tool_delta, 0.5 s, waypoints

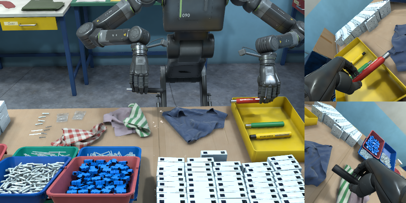R -40 666 1149, 1 100 -8, 1 -8 -100, 18, tips 15 27 125, 21 60 125, 4 60 126, -12 59 122, -28 57 109. L 444 704 1131, -1 100 0, 2 0 100, 17, tips 17 -29 125, 21 -61 126, 4 -60 125, -13 -57 122, -28 -56 109. Base. Camera 808, -1 53 85, 100 1 0

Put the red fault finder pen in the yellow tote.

R500500500500500500485t501514496i500491497m500497498r500497499l500500500 L451503530500500495485t500478493i499512496m500506498r500503499l500500500 B500500500
